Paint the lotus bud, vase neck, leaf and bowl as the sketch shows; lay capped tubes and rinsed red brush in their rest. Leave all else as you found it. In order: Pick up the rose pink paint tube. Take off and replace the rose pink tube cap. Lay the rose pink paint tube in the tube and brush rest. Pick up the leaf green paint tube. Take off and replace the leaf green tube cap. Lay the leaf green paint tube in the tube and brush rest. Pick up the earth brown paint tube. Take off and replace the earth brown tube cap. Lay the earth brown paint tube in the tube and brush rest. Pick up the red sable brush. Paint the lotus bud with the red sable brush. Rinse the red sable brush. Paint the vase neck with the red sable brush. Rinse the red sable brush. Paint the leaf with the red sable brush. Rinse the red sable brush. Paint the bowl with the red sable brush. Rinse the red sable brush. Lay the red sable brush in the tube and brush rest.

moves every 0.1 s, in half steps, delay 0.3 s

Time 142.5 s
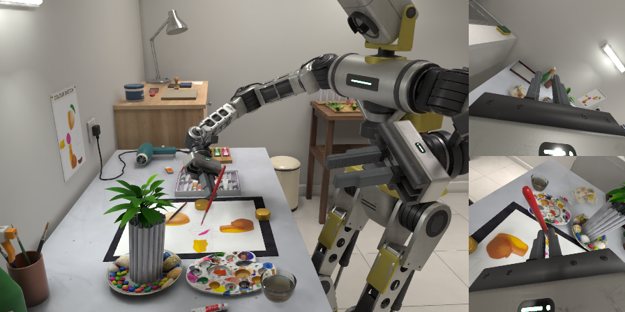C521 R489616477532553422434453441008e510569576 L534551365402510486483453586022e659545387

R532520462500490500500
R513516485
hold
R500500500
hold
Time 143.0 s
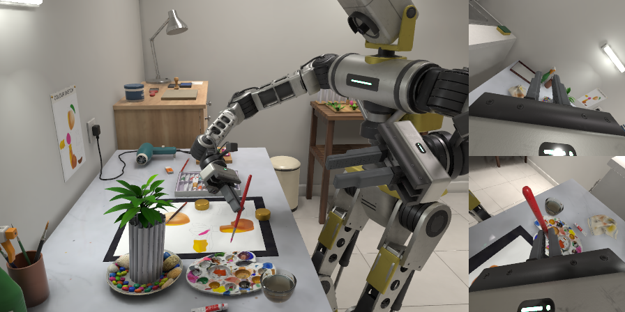C521 R505618459547553430447453429008e508572562 L534551365402510486483453586022e659545387

hold
hold
R499498502
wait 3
R498524499
R498548499
R500550500
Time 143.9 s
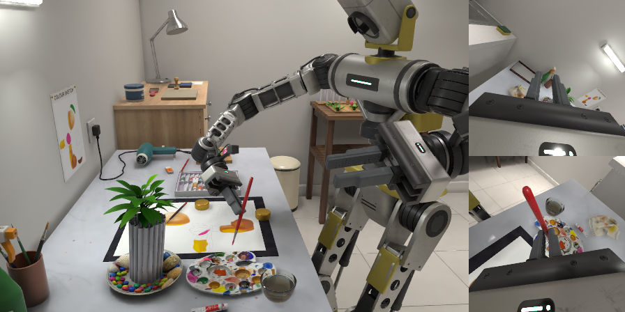C521 R505618459547553429447453429008e508571562 L534551365402510486483453586022e659545387

R500536500
R498520499
R497506497
R498500499
R503498500
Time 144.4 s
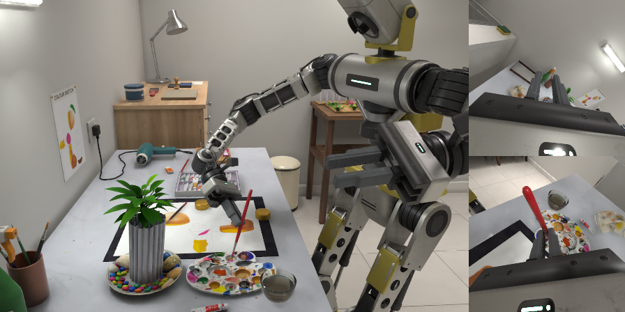C521 R505628459547553429447453429008e510576559 L534551365402510486483453586022e659545387

hold
R502500504
R499500504
R497500503
R498500499
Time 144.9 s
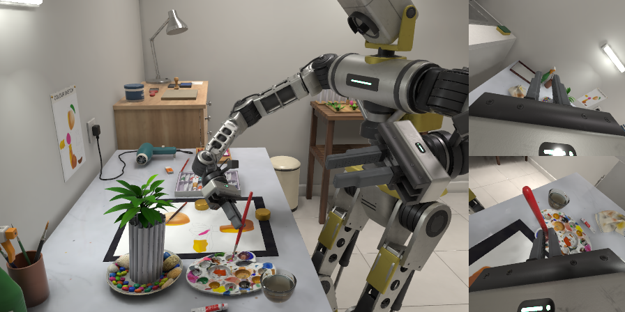C521 R505628459547553429447453429008e510576559 L534551365402510486483453586022e659545387

R500496497
R501478498
R497458503
R492456519500502500500
R482462540500508500500
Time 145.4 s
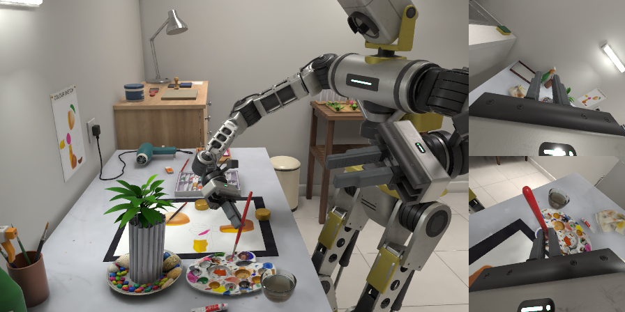C521 R505627459547553429447453429008e509575560 L534551365402510486483453586022e659545387

R467470574497516500500
R453478602497522500500
R452494616500528500500
R454506610501530498500
R469520581501526498500
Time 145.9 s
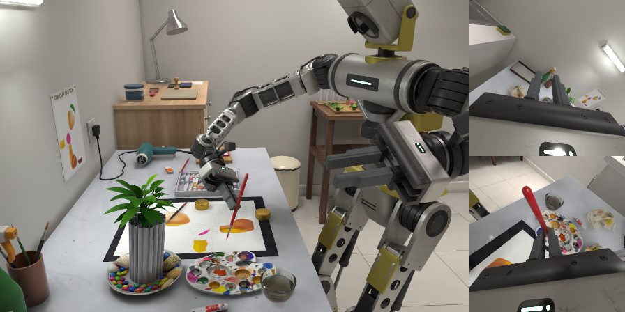C521 R499617471540553425441452435008e511569577 L534551365401510486483453586022e659545387

R481528547501518498500
R492522522
R498508506500502500500
hold
hold
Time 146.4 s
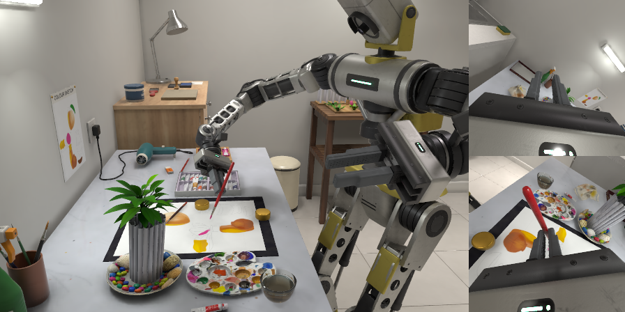C521 R490620493523553418427454449008e518567593 L534551365401510486483453586022e659545387

R500500500
hold
R500510500
R500530500
R501538498
R501534498
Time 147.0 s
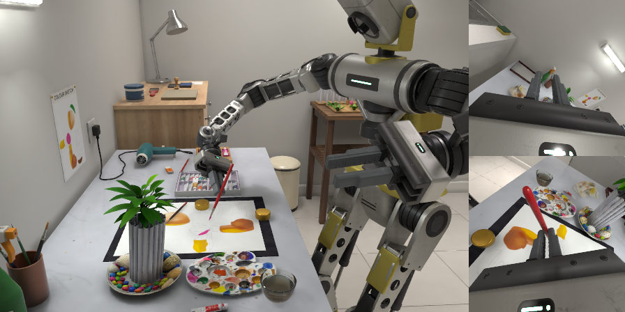C521 R490621494523553418427453450008e518567593 L534551365402510486483453586022e659545387

R495522496
R488508490
R476502482
R465502476
R462502476
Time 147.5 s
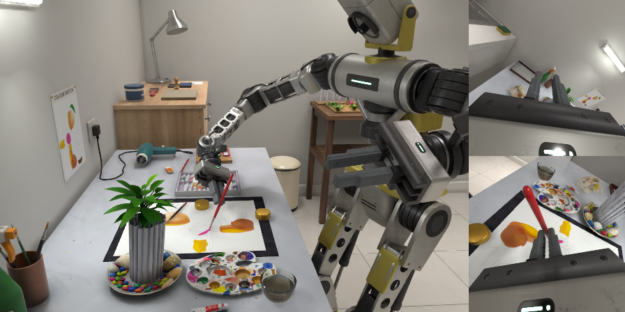C521 R489628493523553418427453450008e518571589 L534551365401510486483453586022e659545387

R470502480
R486502491
R505502507
R520502522
R534500531
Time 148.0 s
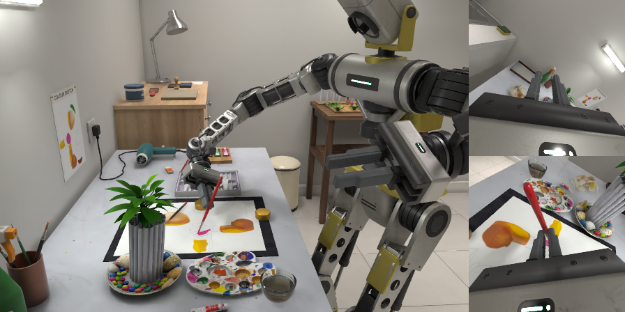C521 R482628487523553418427454449008e514573582 L534551365402510486483453586022e659545387

R537500531
R528500523
R514500512
R497500500
R485500490
